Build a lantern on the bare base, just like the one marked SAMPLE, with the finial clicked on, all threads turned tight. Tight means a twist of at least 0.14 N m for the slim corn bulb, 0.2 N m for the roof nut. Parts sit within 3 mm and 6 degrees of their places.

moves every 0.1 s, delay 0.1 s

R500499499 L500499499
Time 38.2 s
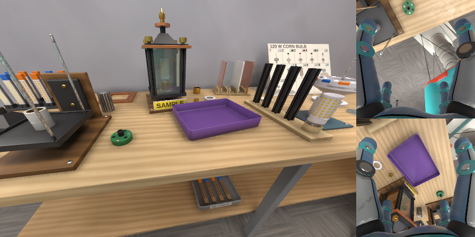C530 R564467339500600500413500450126t500427623i572500623m500572623r428500623e620435298 L465463306500600500587500549126t500573623i573500623m500427623r427500623e421422248 E470530

R501497499 L500496499
R501491499e501498502 L501491499e499497502
R501483499e501492504 L501484499e498492503
R501478499e501485503 L501478499e499487502
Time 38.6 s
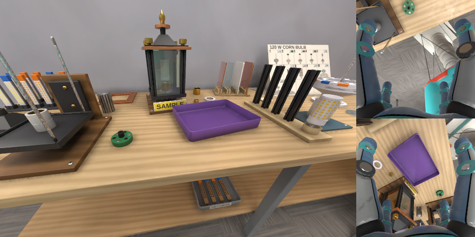C530 R564466339500600500413500450126t500427623i572500623m500572623r428500623e620437299 L465463306500600500587500549126t500573623i573500623m500427623r427500623e421424249 E470530

R501474499e499483502 L500474499e501484502
R500474499e499482502 L500474499e501483501
R500476499e500482502 L500476499e501483501
R500478499e500483501 L500478500e501483501
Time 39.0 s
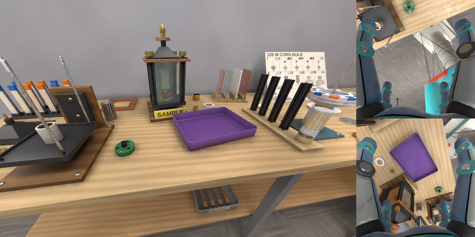C530 R564465339500600500414500450126t500427623i572500623m500572623r428500623e620439301 L465461306500600500587500549126t500573623i573500623m500427623r427500623e421427250 E470530

R501479500e500483501 L501479500e500483501
R501478500e500482501 L501479499e500483501
R500479499e500482501 L500480499e500483501
R500480499e500483502 L500480499e500483501
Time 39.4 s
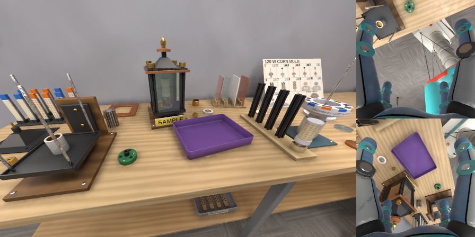C530 R564466339500600499414500450126t500427623i572500623m500572623r428500623e620440301 L465462306500600500587500549126t500573623i573500623m500427623r427500623e422428250 E470530

R500479499e500484502 L500479499e500483501
R500479500e500484503 L501479500e500483501
R500483500e501485502 L501483500e498485502
R501489499e501490502 L500489500e497490502
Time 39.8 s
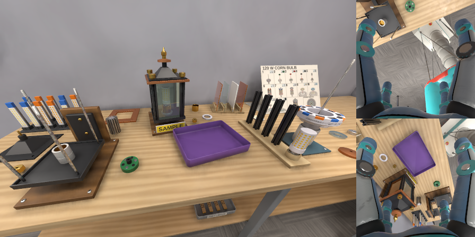C530 R564467339500600499414500450126t500427623i572500623m500572623r428500623e620443303 L465463306500600500587500549126t500573623i573500623m500427623r427500623e421430251 E470530

R501495499e501498502 Le498498501
hold
hold
hold
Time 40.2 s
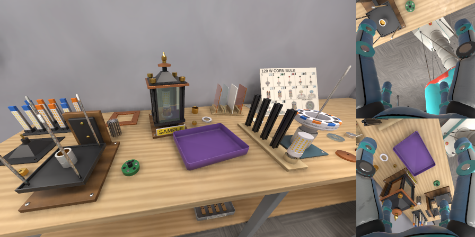C530 R564468339500600499414500450126t500427623i572500623m500572623r428500623e620443303 L465464306500600500587500549126t500573623i573500623m500427623r427500623e421430251 E470530

hold
E505500
E525499
E557499
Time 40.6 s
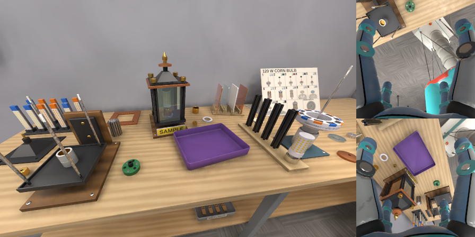C530 R571468336500600499411500455126t500427623i572500623m500572623r428500623e624443296 L470464308500600500590500544126t500573623i573500623m500427623r427500623e422430256 E473529

E590498
E615498
E624497
E618498
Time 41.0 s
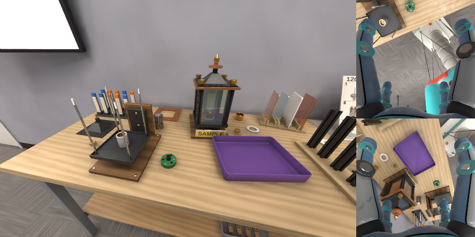C529 R613468290500600499400500502126t500427623i572500623m500572623r428500623e641443230 L511464313500600500600500496126t500573623i573500623m500427623r427500623e444431289 E501529

E596498
E562499
hold
hold
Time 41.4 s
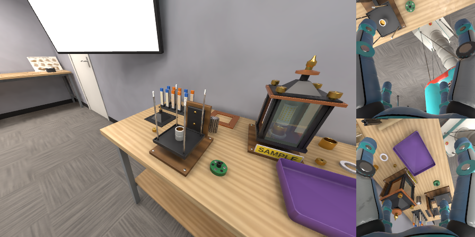C529 R625468258500600499404500528126t500427623i572500623m500572623r428500623e637443192 L533464307500600500595500470126t500573623i573500623m500427623r427500623e462431301 E516529

hold
hold
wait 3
E489500
E465500
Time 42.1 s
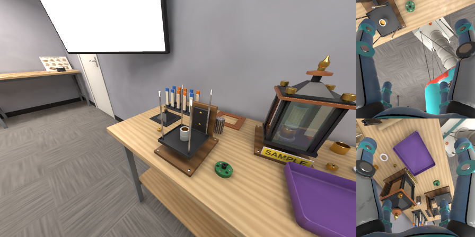C529 R625468256500600499404500529126t500427623i572500623m500572623r428500623e636443191 L534464306500600500595500469126t500573623i573500623m500427623r427500623e463431301 E517529

E433500
E401500
E374500
E358500
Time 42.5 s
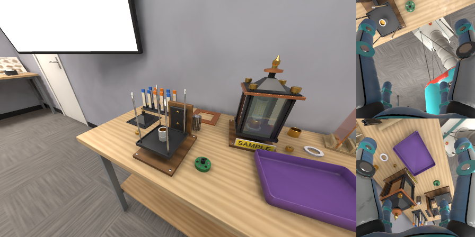C529 R611468293500600499400500499126t500427623i572500623m500572623r428500623e641443234 L508464313500600500600500499126t500573623i573500623m500427623r427500623e443431287 E499529

E352500
E358500
E373500
E399500
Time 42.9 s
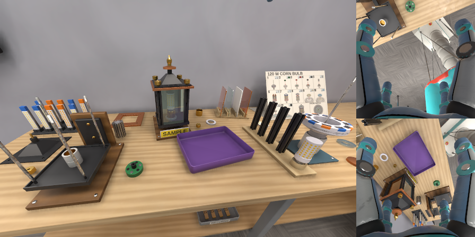C529 R542468349500600499424500435126t500427623i572500623m500572623r428500623e604443324 L451464298500600500577500564126t500573623i573500623m500427623r427500623e418431236 E459529

E432500
hold
hold
hold
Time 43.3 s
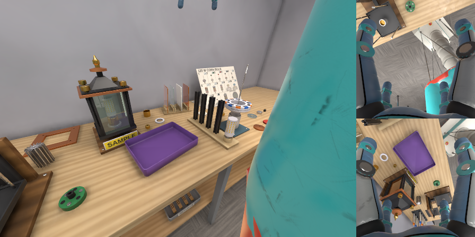C529 R514468356500600499441500419126t500427623i572500623m500572623r428500623e580443345 L437464285500600500560500580126t500573623i573500623m500427623r427500623e418431217 E446529

hold
hold
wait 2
L498502487
L495506473
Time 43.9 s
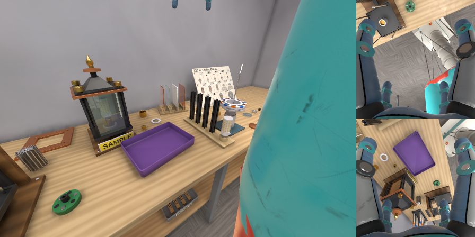C529 R513468356500600499442500419126t500427623i572500623m500572623r428500623e578443345 L436465283500600500559500580126t500573623i573500623m500427623r427500623e416431214 E446529

L491510462
L490512456500500500500
L490513453
L490513453
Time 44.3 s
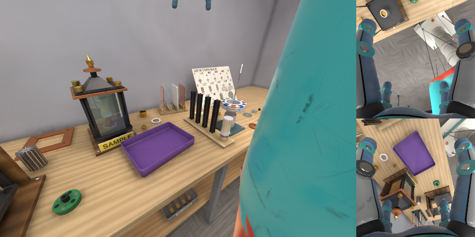C529 R513468356500600499442500419126t500427623i572500623m500572623r428500623e579443345 L431470265500600501559500580126t500573623i573500623m500427623r427500623e404433198 E446529

L489513453
L489513453
L490512453
L490512454
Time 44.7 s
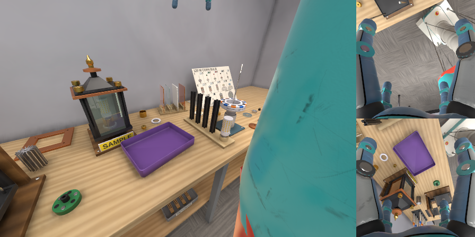C529 R513468356500600499442500419126t500427623i572500623m500572623r428500623e579443346 L426476247500600501559499580126t500573623i573500623m500427623r427500623e396437178 E446529

L490513454e494507452
L490513454499500501500
L490512454
L489512453
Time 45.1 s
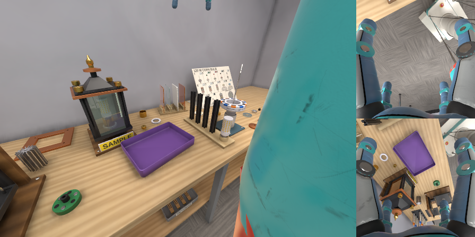C529 R513468356500600499442500419126t500427623i572500623m500572623r428500623e579443346 L421483224499600500559500580126t500573623i573500623m500427623r427500623e394441156 E446529

L489513453
L490513454
L490512455
L491511456
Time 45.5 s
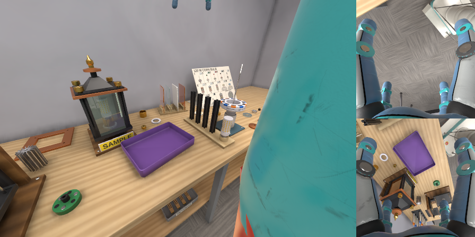C529 R513468356500600499442500419126t500427623i572500623m500572623r428500623e579443346 L416488206500600501559500580126t500573623i573500623m500427623r427500623e401445132 E446529

L493509464
L494507473
L497503485
hold
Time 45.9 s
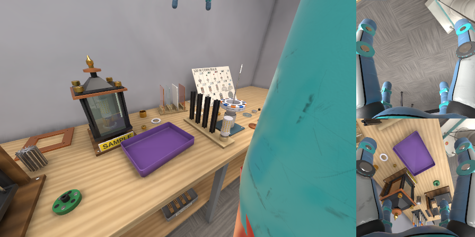C529 R513468356500600499442500419126t500427623i572500623m500572623r428500623e578443346 L412492192500600501559500580126t500573623i573500623m500427623r427500623e410445118 E446529

L500499500
hold
hold
hold
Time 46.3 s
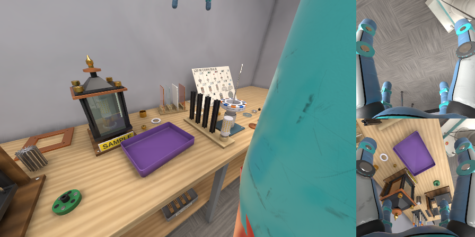C529 R513468356500600499442500419126t500427623i572500623m500572623r428500623e578443346 L412492191500600500559500580126t500573623i573500623m500427623r427500623e410445118 E446529

R501498499 L500498500
hold
hold
L501498499
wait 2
B500500503
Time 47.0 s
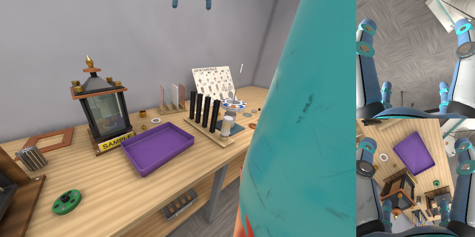C529 R513468356500600499442500419126t500427623i572500623m500572623r428500623e579443346 L412492191500600500559500580126t500573623i573500623m500427623r427500623e410445118 E446529

B499500510
B498500522
R501498499 B497500534
B496501544
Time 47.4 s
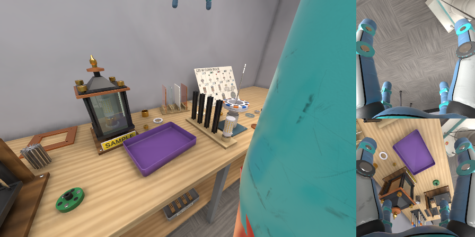C529 R513468356500600499442500419126t500427623i572500623m500572623r428500623e578443346 L412492191499600500559500580126t500573623i573500623m500427623r427500623e410445118 E446529

R499499500 B496502553
L500500499 B495503562
R499499499 B494504570
B494506576
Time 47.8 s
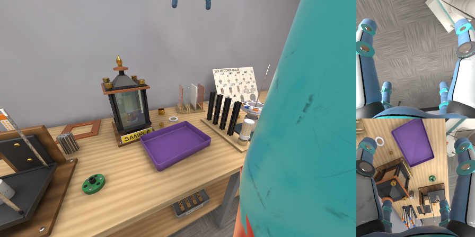C529 R512468356500600499442500419126t500427623i572500623m500572623r428500623e578443346 L412492191500600500559500580126t500573623i573500623m500427623r427500623e410445118 E446529

B494508581
R499499500 B494509585
L500498499500499500500 B494510588
R500499500 B494512586
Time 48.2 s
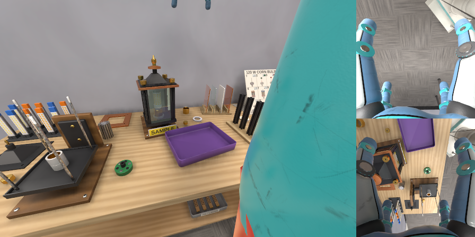C529 R512468356500600499442500419126t500427623i572500623m500572623r428500623e575443348 L412492191500600500559500580126t500573623i573500623m500427623r427500623e414445115 E446529

B494514583
B495516577
B495517571
R501499500 B496519560
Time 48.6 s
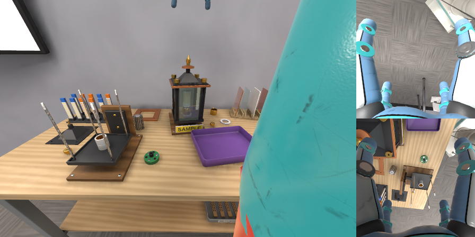C529 R512468356500600499442500419126t500427623i572500623m500572623r428500623e575443347 L412492191499600501559500581126t500573623i573500623m500427623r427500623e413445116 E446529

L500499501 B496521550
B496522538
R501499500 B497523526
R502499500 B497524516
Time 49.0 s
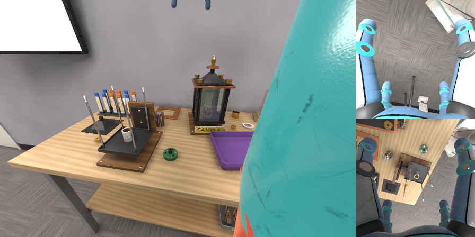C529 R512468356500600499442500419126t500427623i572500623m500572623r428500623e577443347 L412492191500600501559500581126t500573623i573500623m500427623r427500623e411445117 E446529

L500499501500501500500
hold
R502499499
L500499499
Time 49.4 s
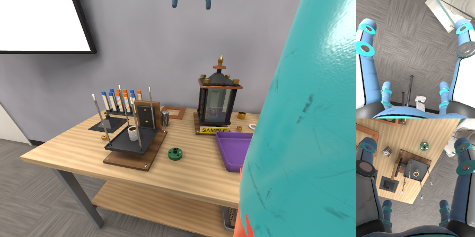C529 R513468356500600499442500419126t500427623i572500623m500572623r428500623e578443346 L412492191500600501560500580126t500573623i573500623m500427623r427500623e410445118 E446529

hold
hold
hold
R502499502t500501500i499500500m500499500r501500500 B500500500
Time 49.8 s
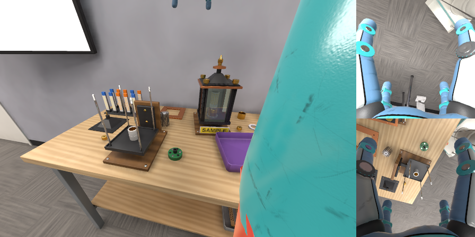C529 R513468355500600499442500419126t500427623i572500623m500572623r428500623e578443346 L412492191500600501560500580126t500573623i573500623m500427623r427500623e410445118 E446529

R507503512500502500500t500509500i491500500m500491500r509500500
R513508525500505500500t500512500i488500500m500488500r512500500
R521510533500507500500t500511500i489500500m500489500r511500500
R525511539500508500500t500508499i490500499m500490499r510500499 L503498498
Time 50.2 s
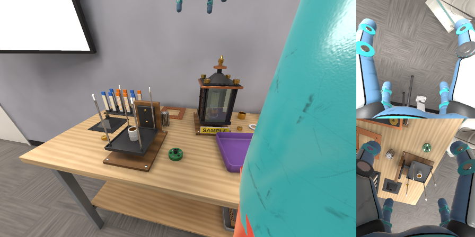C529 R518471365500600499437500423109t500439623i561500624m500561624r439500624e582444344 L412492191500600500559500580126t500573623i573500623m500427623r427500623e410445118 E446529

R526513541501508500500t500506500i489500500m500489500r511500500
R528515541501509500500t500505500i489500500m500489500r511500500
R532516538500510500500t500505500i488500500m500488500r512500500
R536516535500510500500t500507500i496500500m500496500r504500500
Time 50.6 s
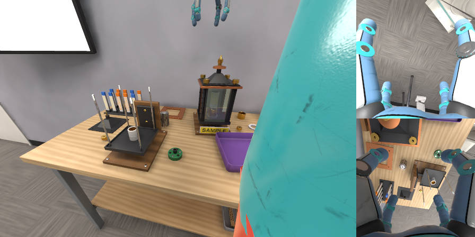C529 R531478383500600499427499432090t500446623i549500623m500549623r451500623e587445342 L412492191500600501559500580126t500573623i573500623m500427623r427500623e410445118 E446529

R540516531501510500500t500508500i496500500m500496500r504500500
R542517527501511500500t500508500i497500500m500497500r503500500 L500499500
R543517522501511500500t500505500i485500498m500485498r515500498
R545518518501511500500t500499500i498500500m500498500r502500500
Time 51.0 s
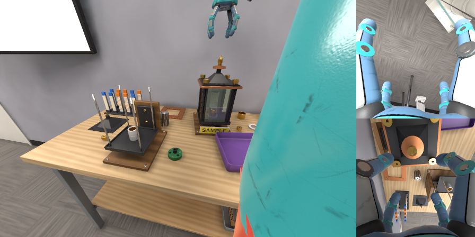C529 R549486396500600499416500445074t500455623i542500623m500542623r458500623e592445338 L412492191500600501559500580126t500573623i573500623m500427623r427500623e410445118 E446529

R547518512500511500500t500506499i493500499m500493499r507500499
R548518508500511500500t500502500i506500501m500506501r494500501
R544524503501510500500r496500500
R539530498501508500500i505500500m500505500e515499486
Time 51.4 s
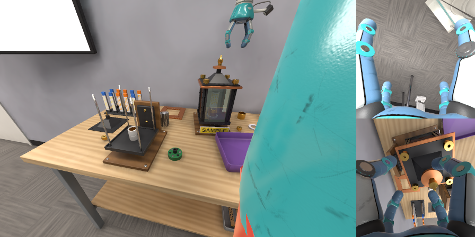C529 R570496399500600500409500460071t500457623i542500623m500542623r459500623e598444332 L412492191500600501559500580126t500573623i573500623m500427623r427500623e410445118 E446529

R534535495500507500500t500499500
R531540494500506500500r499500500
R530542493500506500500
R529542493500506500500
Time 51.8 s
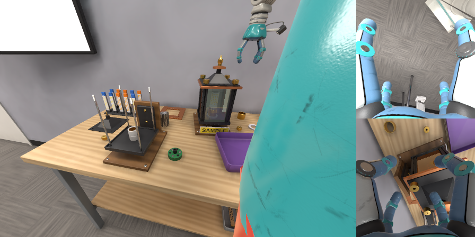C529 R583512397500600500405500468074t500456623i544500623m500544623r457500623e602444328 L412492191500600501559500580126t500573623i573500623m500427623r427500623e410445118 E446529

R525543493500504500500
R521546492500503500500
R518548492500503500500
R516549493501503500500
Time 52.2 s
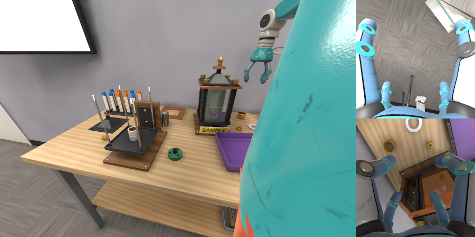C529 R594535393500600500403500475074t500456623i544500623m500544623r457500623e601446330 L412492191500600501559500580126t500573623i573500623m500427623r427500623e410445118 E446529

R516549493501503500500
R515548493500503500500
R515549493500503500500
R515546494500503500500
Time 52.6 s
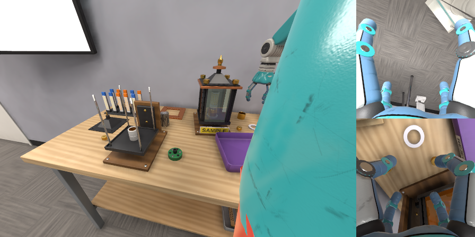C529 R601557390500600500402500479074t500456623i544500623m500544623r457500623e595452339 L412492191500600501559500580126t500573623i573500623m500427623r427500623e410445118 E446529

R513537495500502500500
R509528496501502500500e494521510
R506524497e501520504
R506524496500501500500e502522503
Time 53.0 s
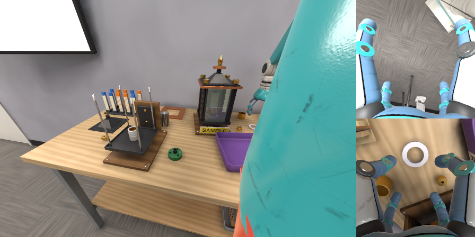C529 R606572388500600500402500482074t500456623i544500623m500544623r457500623e591462344 L412492191500600501559500580126t500573623i573500623m500427623r427500623e410445118 E446529

R504526498e503525502
R502525499
R502515499
hold
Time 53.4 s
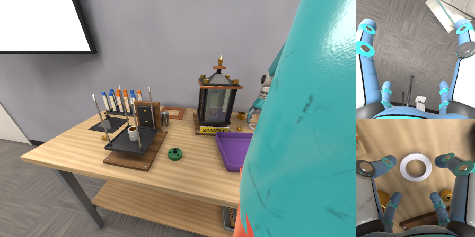C529 R607582387500600500402500482074t500456623i544500623m500544623r457500623e592471345 L412492191500600501559500580126t500573623i573500623m500427623r427500623e410445118 E446529

hold
R500499499
hold
Rt500501500i499500500m500499500r501500500
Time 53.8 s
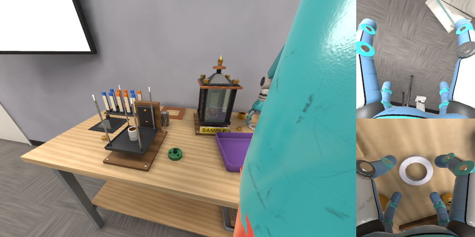C529 R607582387500600500402500482074t500456623i544500623m500544623r457500623e592471345 L412492191500600501559500580126t500573623i573500623m500427623r427500623e410445118 E446529

R500503500t500504500i495500500m500495500r505500500
R500510500t500512498i483500497m500483497r517500497
R500514501t500505499i492500499m500492499r508500499
R501514501t500498500i503500500m500503500r496500500
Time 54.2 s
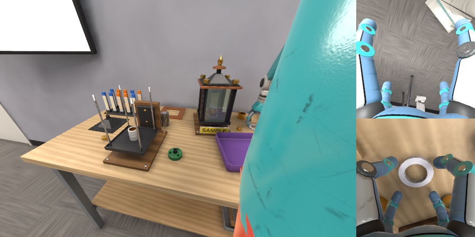C529 R607585387500600500402500482058t500463622i535500622m500535622r465500622e591475345 L412492191500600501559500580126t500573623i573500623m500427623r427500623e410445118 E446529

R501509500t500494501i509500502m500509502e503512498
R500504499i508500502r493500501
hold
R500502499i505500501
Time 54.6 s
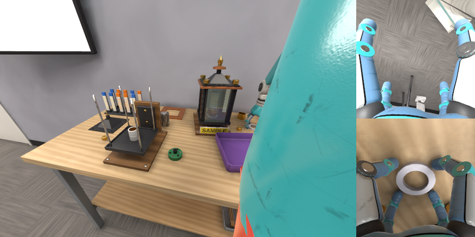C529 R607588388500600500402500482068t500459623i539500622m500540623r459500623e592478345 L412493191500600501559500580126t500573623i573500623m500427623r427500623e410445118 E446529

Rt500501500i502500501m500500501r501500500
Rt500505500i496500501m500495500r505500500
R500501499
Rt500505500i495500500m500495500r505500500
R500501500t500505500i495500500m500495500r505500500
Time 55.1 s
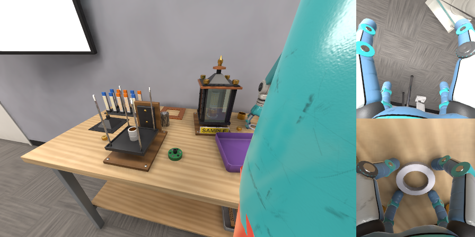C529 R607588388500600500402500482061t500463623i537500623m500537623r463500623e592478345 L412493191500600501559500580126t500573623i573500623m500427623r427500623e410445118 E446529

Rt500505500m500495500r505500500
Rt500505500i495500500m500495500r505500500
Rt500499500i495500500m500499500r502500500
Rt500501500i499500500m500498500
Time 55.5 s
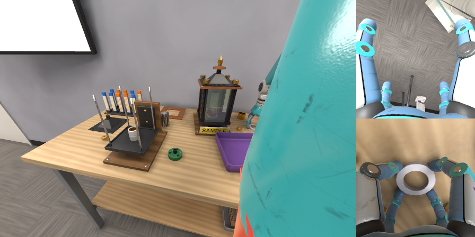C529 R607588388500600500402500482055t500466623i534500623m500534623r466500623e592478345 L412493191500600501559500580126t500573623i573500623m500427623r427500623e410445118 E446529

Rt500516495i479500493m500478492r522500492
R500500500t500529487i462500481m500461480r538500480e503502499
R500496500t500536480i454500470m500453469r546500469e505499498
R500490500r545500470e504492498
